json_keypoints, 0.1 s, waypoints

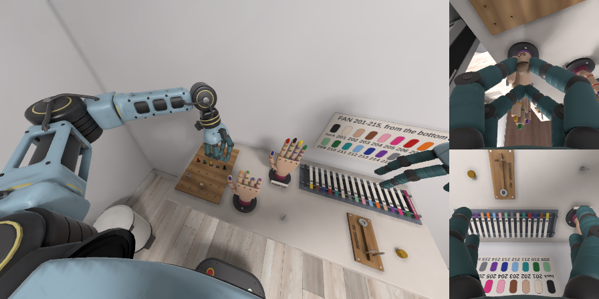R 419 -329 316, 0 0 -100, 0 100 0, 112, tips 19 -66 131, 19 66 131, -19 66 131, -19 -66 131. L 443 143 197, -11 -29 -95, 93 -37 0, 6, tips 19 10 129, 19 -12 130, -19 -4 130, -19 5 130. Base. Camera 128 25 617, 63 22 -75, 33 -94 0
{"right": {"points": [419.5, -328.6, 436.2, 419.2, -394.6, 316.3, 419.1, -262.9, 316.1], "thumb": [18.6, -65.9, 131.1], "index": [18.6, 65.7, 131.2], "middle": [-18.6, 65.7, 131.2], "ring": [-18.6, -65.7, 131.2]}, "left": {"points": [456.9, 177.7, 310.9, 455.5, 138.5, 196.8, 431.3, 148.0, 196.8], "thumb": [19.0, 10.2, 129.1], "index": [18.6, -12.0, 130.1], "middle": [-18.6, -3.6, 129.8], "ring": [-18.6, 5.1, 129.9]}, "base": [0.0, 0.0, 0.000]}

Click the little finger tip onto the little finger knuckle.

{"right": {"points": [419.8, -329.2, 435.8, 419.6, -395.3, 315.9, 419.6, -263.6, 315.7]}, "left": {"points": [426.1, 126.7, 347.1, 445.8, 92.6, 233.3, 426.5, 87.5, 233.2], "thumb": [19.0, -22.6, 105.3], "index": [18.6, 35.0, 85.1], "middle": [-18.6, 39.4, 81.8], "ring": [-18.6, -38.8, 83.0]}, "base": [-0.4, -0.1, 0.000]}
